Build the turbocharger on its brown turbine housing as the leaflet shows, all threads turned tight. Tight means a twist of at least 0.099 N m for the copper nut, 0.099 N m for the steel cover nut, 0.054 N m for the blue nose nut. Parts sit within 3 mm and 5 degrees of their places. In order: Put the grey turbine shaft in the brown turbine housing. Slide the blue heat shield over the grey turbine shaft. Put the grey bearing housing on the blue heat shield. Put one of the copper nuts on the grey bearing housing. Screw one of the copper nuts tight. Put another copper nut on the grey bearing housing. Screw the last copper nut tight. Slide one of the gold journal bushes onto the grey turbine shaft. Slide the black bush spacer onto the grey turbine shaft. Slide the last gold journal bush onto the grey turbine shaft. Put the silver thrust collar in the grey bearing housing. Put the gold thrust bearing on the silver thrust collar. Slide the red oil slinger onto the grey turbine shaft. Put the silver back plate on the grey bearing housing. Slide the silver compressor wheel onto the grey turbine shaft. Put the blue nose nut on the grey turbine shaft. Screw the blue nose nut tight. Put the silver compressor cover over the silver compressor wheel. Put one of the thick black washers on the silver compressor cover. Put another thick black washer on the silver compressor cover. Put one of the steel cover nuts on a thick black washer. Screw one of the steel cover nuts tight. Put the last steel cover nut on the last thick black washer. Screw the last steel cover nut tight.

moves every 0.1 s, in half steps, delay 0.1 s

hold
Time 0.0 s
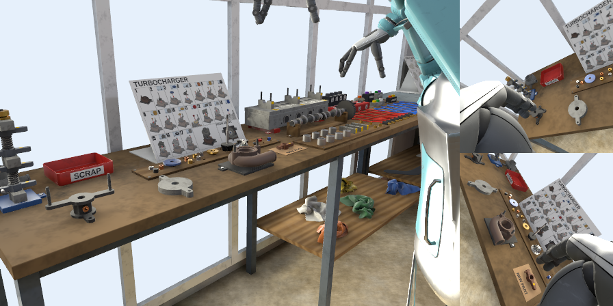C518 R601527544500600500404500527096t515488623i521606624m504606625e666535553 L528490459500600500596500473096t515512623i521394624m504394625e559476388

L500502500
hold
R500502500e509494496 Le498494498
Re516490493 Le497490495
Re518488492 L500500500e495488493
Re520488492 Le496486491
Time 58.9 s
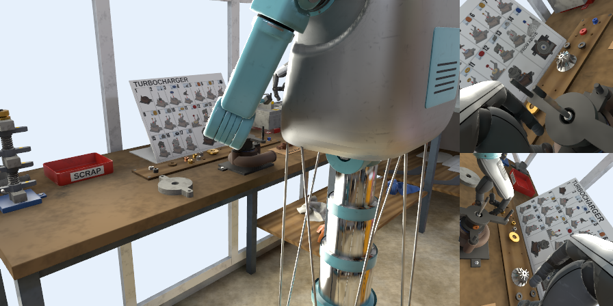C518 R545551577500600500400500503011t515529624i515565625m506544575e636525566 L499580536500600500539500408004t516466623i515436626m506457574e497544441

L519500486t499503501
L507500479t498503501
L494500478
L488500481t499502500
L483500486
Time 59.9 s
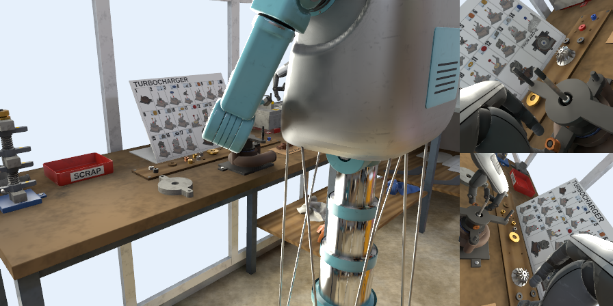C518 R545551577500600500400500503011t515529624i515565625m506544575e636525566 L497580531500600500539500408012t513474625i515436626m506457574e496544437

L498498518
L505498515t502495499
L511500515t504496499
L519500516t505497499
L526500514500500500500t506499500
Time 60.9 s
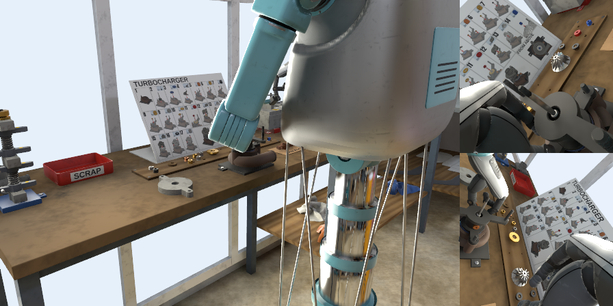C518 R545551577500600500400500503011t515529624i515565625m506544575e636525566 L502579533500600500539500408007t517469624i515436626m506457574e499545440

L483502486t497502500
L479500491
L478500497t495500500
L480500506t495498500
L485500513t496496499
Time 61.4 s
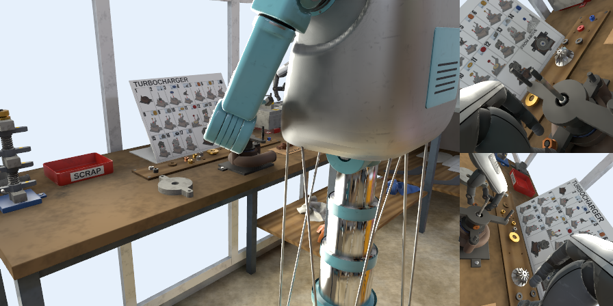C518 R545551577500600500400500503011t515529624i515565625m506544575e636525566 L498580530500600500539500408013t514474625i515436626m506457574e497544437

L492500517t498495499
L499500516t500495499e493496515
L500498510t502496499
Lt504496500
L502500502t505497500
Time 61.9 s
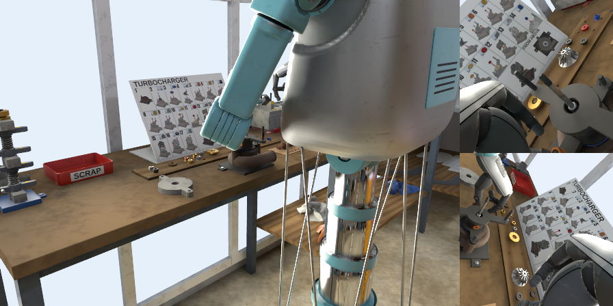C518 R545551577500600500400500503011t515529624i515565625m506544575e636525566 L496580533500600500539500408008t511470624i515436626m506457574e495543439

Lt505498500
Lt506500500
L507502504
L514502509t505503501
L520504512t504504501
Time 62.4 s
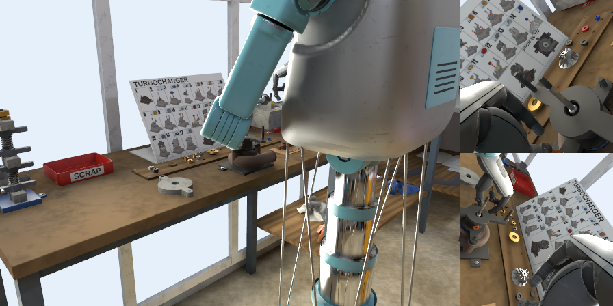C518 R545551577500600500400500503011t515529624i515565625m506544575e636525566 L497579534500600500539500408004t514465623i515436626m506457574e496543441

L524504511t504506502
L523502497t502506502
L519500486t499503501
L507500479t497500500
L494500478
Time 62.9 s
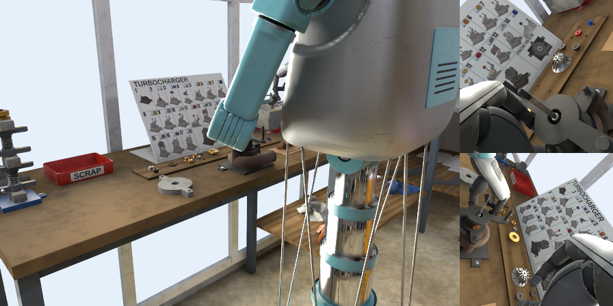C518 R545551577500600500400500503011t515529624i515565625m506544575e636525566 L502580534500600500539500408010t518471625i515436626m506457574e499544441

L488500481
L485500486
L481502492
L478502497t496499499
L478500506t495497499
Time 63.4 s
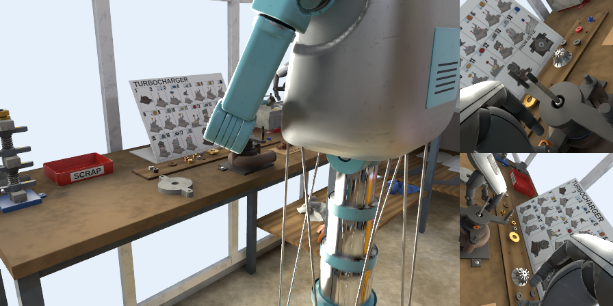C518 R545551577500600500400500503011t515529624i515565625m506544575e636525566 L500580530501600500539500408011t518473625i515436626m506457574e497544437

L483498513
L490498516t497494498
L498500518t500494498
L506500518t502495499
L511500515t503497500
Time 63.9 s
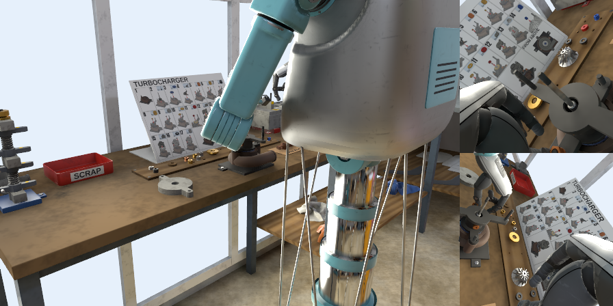C518 R545551577500600500400500503011t515529624i515565625m506544575e636525566 L497580533500600500539500408008t511469623i515436626m506457574e496543439

L519500514t505499500
L524502511t505501501
L523502499t504503501
L517500485t501503501
L507500477t500503501
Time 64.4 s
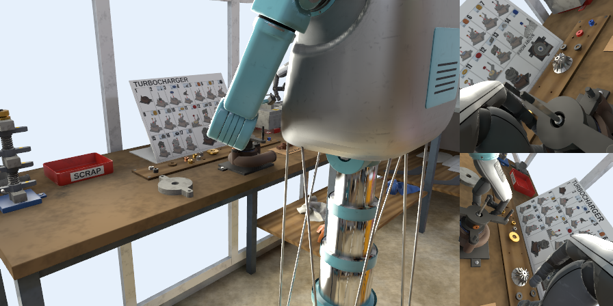C518 R545551577500600500400500503011t515529624i515565625m506544575e636525566 L502580534500600500539500408006t516468624i515436626m506457574e499545441

L495500476
L487500483t499502500
L485500486t498501500
L481500492
L478500497t495499500
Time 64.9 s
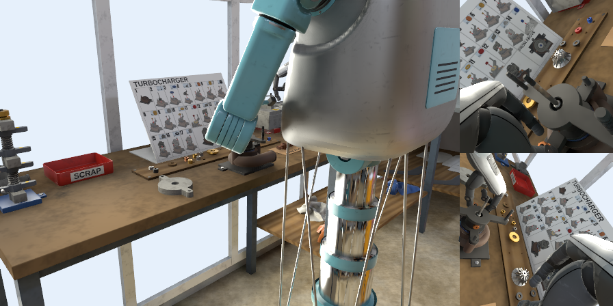C518 R545551577500600500400500503011t515529624i515565625m506544575e636525566 L500580530500600500539500408010t518472625i515436626m506457574e498545437

L480500506
L483500513t496496499
L490500516t498494499
L498500518t501495499
L507500516t502496499
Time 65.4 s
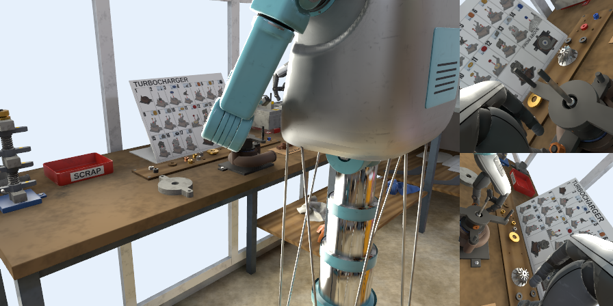C518 R545551577500600500400500503011t515529624i515565625m506544575e636525566 L496580532500600500539500408009t511471624i515436626m506457574e496544438

L513500515t503497499
L519498514t505497499
L526500512t506500500
L527502500t506502501
L519500486t502503501
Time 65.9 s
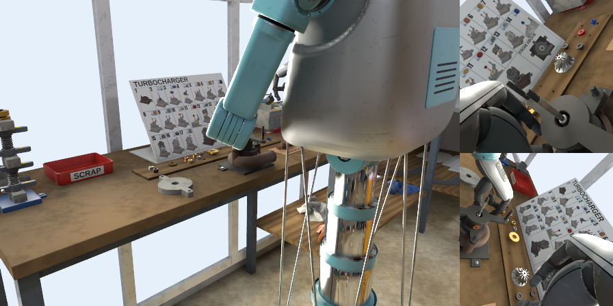C518 R545551577500600500400500503011t515529624i515565625m506544575e636525566 L501580536500600500539500408005t515467623i515436626m506457574e498544442

L505500478t499503501
L492500478
L488500481e486496481
L485502484
L481502492t496501500
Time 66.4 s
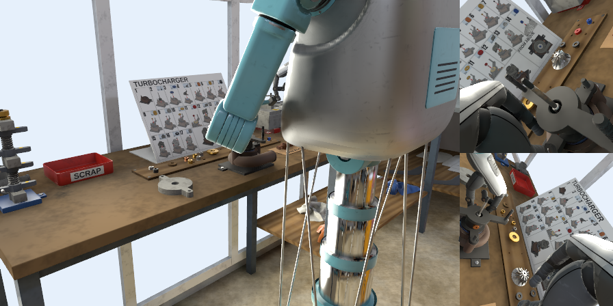C518 R545551577500600500400500503011t515529624i515565625m506544575e636525566 L501580531500600500539500408008t519470624i515436626m506457574e498545438

L478500497t495500500
L478500506
L483500513t496496499
L490500516t498495499
L498498518t500494499
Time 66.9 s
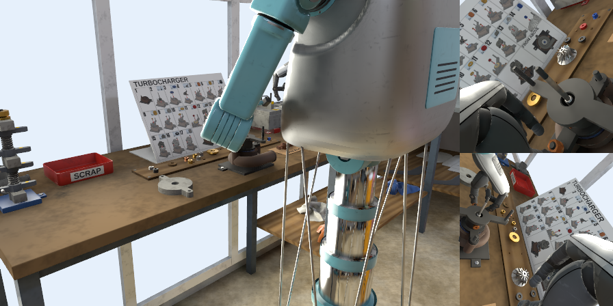C518 R545551577500600500400500503011t515529624i515565625m506544575e636525566 L497580531500600500540500408011t512473625i515436626m506457574e496544437

hold
Lt503497500
Lt504498500
L502500502t505498500
Lt505499500
L507500506t506500500
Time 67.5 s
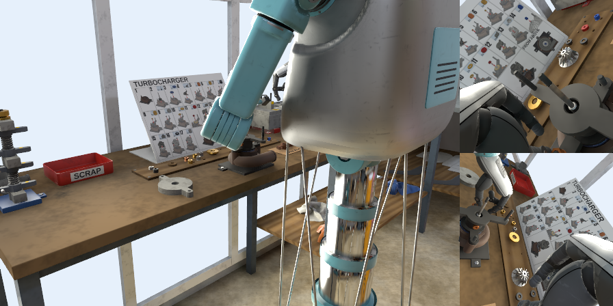C518 R545551577500600500400500503011t515529624i515565625m506544575e636525566 L496580533500600500539500408006t512467624i515436626m506457574e496543439

L512502509t505502500
L520502512t505504501
L524502511t504505501
L523502499t502506501
L517500485t498502500
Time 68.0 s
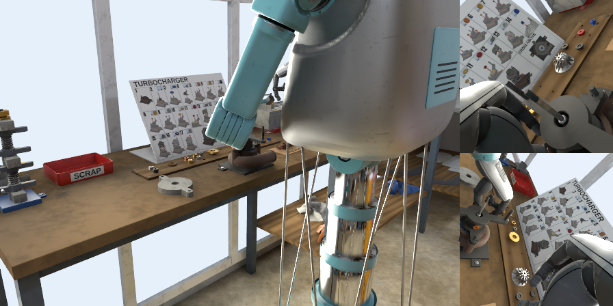C518 R545551577500600500400500503011t515529624i515565625m506544575e636525566 L501580536500600500539500408008t518470624i515436626m506457574e498544442

L507500477t497500500
L495500476
L487500483
L485502486
L481502492t496500500
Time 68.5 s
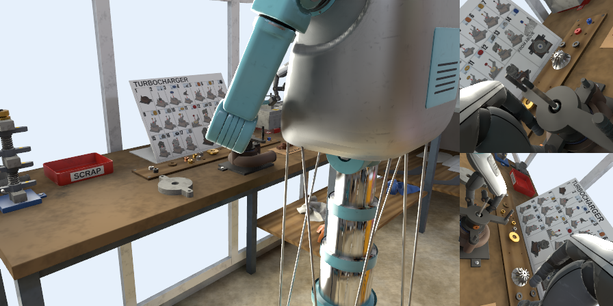C518 R545551577500600500400500503011t515529624i515565625m506544575e636525566 L501580531500600500539500408008t518470624i515436626m506457574e498545438

L478500497t495500500
L478500506t495498500
L481500512t496496499
L490500516t498494499
L498498518t500494499
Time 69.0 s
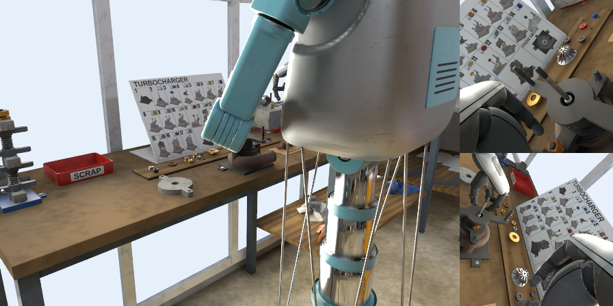C518 R545551577500600500400500503011t515529624i515565625m506544575e636525566 L497580531500600500540500408011t512473625i515436626m506457574e496544437

L507500516t502496499
L513500515
L519500514t505498500
L524500511
L525502499t506503501
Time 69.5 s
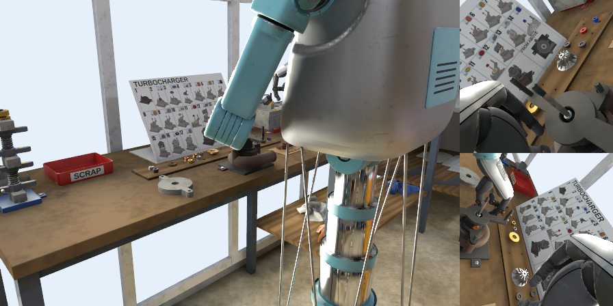C518 R545551577500600500400500503011t515529624i515565625m506544575e636525566 L499580535500600500539500408004t513466623i515436626m506457574e497544441

L519500486t502503501
L507500479
L494500478t499502500
L488500481t499501500
L485502484
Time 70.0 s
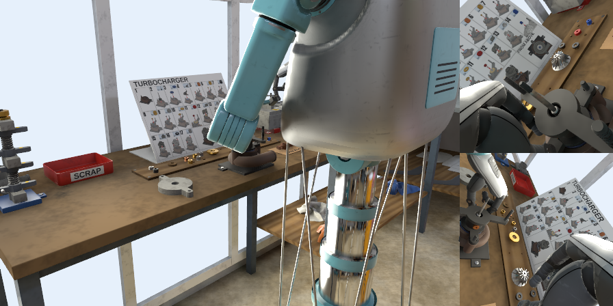C518 R545551577500600500400500503011t515529624i515565625m506544575e636525566 L502580532500600500539500408007t518469624i515436626m506457574e499545439

L479502491t496502500
L478500497t495500500e482494496
L478500506
L483500513t496496499
L490498516t498495499
